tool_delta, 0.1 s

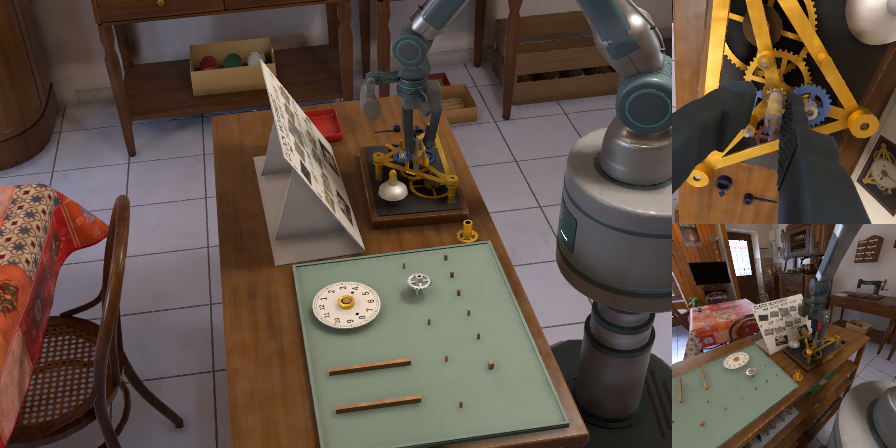R 120 1123 1734, 1 100 0, -100 0 -8, 24. Base. Camera 1242, -3 61 79, 100 5 0

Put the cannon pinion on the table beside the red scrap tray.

R499498501500500500500 B500500500
